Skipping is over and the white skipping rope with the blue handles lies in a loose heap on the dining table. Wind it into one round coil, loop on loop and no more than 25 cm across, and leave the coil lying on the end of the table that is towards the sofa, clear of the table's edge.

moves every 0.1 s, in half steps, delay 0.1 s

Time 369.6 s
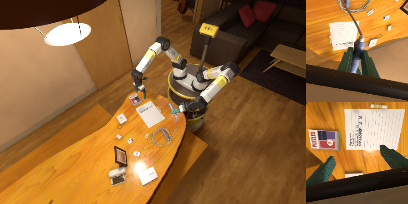C552 R456774483500600500572500430110e513672541 L528752416443578527420456458022e631679455

L441554561499516496500
L432554553496516497500
L427554544494514499500
L425554536494514499500
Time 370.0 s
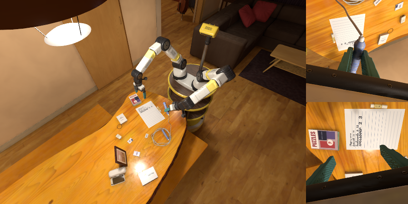C552 R456774483500600500572500430110e513672541 L513764428449579532415458469022e621684448

L421556525494514501500
L419558508494512501500
L421560497494510499500
L427562487492510499500
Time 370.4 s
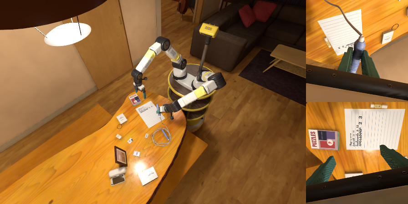C552 R456774483500600500572500430110e514672541 L495778430453581535412457480022e604695440

L433564476492510501500
L445566466492510499500
L454568460490508496500
L467570454490508496500
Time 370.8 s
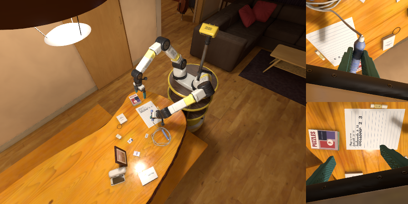C552 R456774483500600500572500430110e514672541 L481793423457584534410458490022e588710435

L481574446491508494500
L496576440491508492500
L506572440491506492500
L518570440493506493500
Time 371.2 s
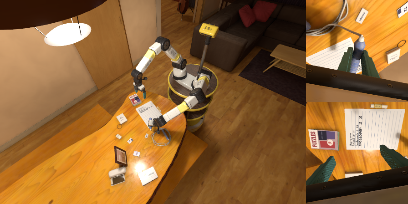C552 R456774483500600500572500430110e514672541 L479810410464588531407463498022e577726433

L530566442493506493500
L539562448493504493500
L542554456493504491500
L542548469495504493500
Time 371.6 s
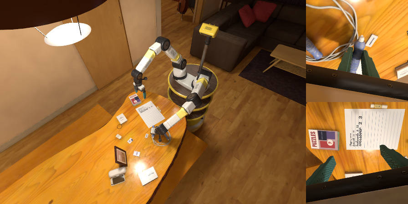C552 R456774483500600500572500430110e514672541 L486823399470591529405468502022e574736432

L538544478495504493500
L531538487
L521532494498500498500
L516526499
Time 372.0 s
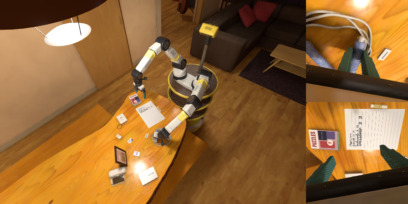C552 R456774483500600500572500430110e514672541 L493833394474593528404472505022e574742431

L508518503
L504506503
L502500502
hold
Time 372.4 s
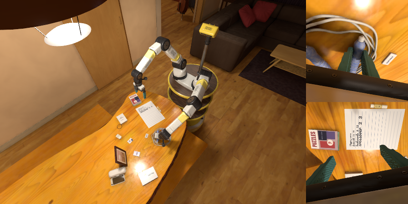C552 R456774483500600500572500430110e514672541 L494836394475593528404472505022e575744431

hold
L502500502498500500518
hold
hold
hold
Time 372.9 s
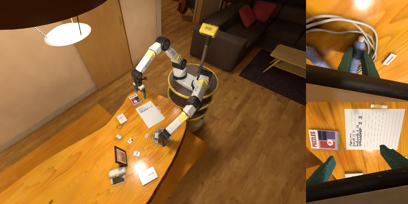C552 R456774483500600500572500430110e514672541 L494835395474593527404472505040e575743431

hold
hold
L506504501
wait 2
L508484501
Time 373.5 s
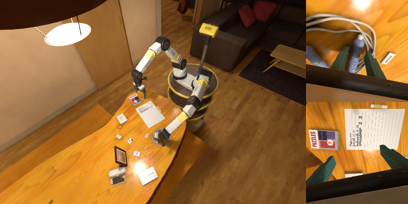C552 R456774483500600500572500430110e514672541 L494835395474593527404472505040e575743431

L508460501
L502428502500500500500
L501410504
L508398512
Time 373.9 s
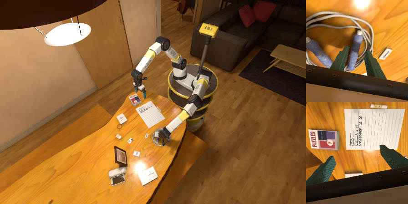C552 R456774483500600500572500430110e514672541 L494825394475593527404472505040e577734431

L519394521
L531398532
L543406544
L551414556
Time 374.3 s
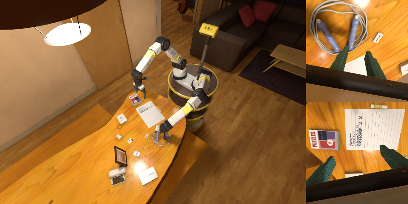C552 R456774483500600500572500430110e514672541 L498805398475593527404472505040e584719433

L555424560
L553434558
L546442551
L536458539
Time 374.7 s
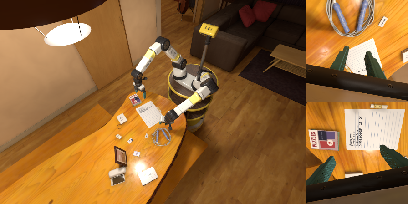C552 R456774483500600500572500430110e513672541 L511786412475593526404472505040e601695440

L524470526
L514484515
hold
hold
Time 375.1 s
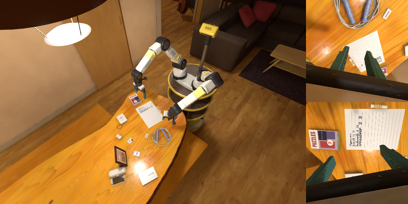C552 R456774483500600500572500430110e513672541 L515781417475593527404472505040e604691443

hold
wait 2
L500498502
L498498502
hold
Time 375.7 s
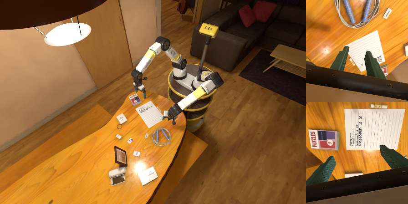C552 R456774483500600500572500430110e514672541 L515781417475593527404472505040e604692443

hold
hold
hold
hold
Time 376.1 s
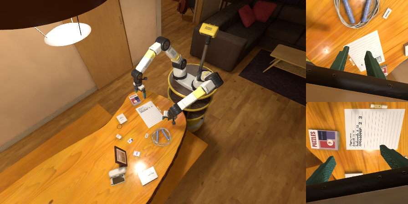C552 R456774483500600500572500430110e514672541 L515781416475593527404472505040e604692443

hold
hold
hold
hold
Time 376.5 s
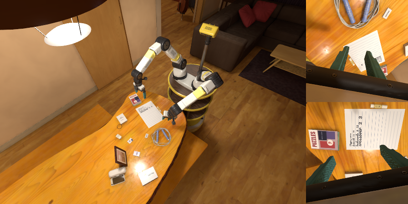C552 R456774483500600500572500430110e514672541 L515781416475593527404472505040e604692443

done
